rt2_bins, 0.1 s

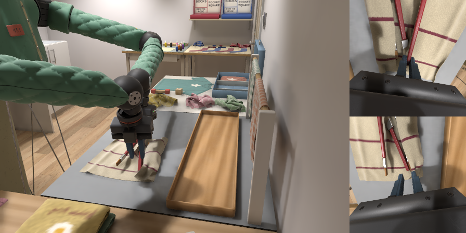R 674 -349 77, 3 21 -98, 100 3 3, 21. L 640 -165 38, -1 -6 -100, -98 19 -1, 8. Base. Camera 875 -1063 494, -11 92 -38, 99 12 -1

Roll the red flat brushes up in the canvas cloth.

0 128 128 128 128 128 128 206 127 129 127 130 128 118 240 128 128 128
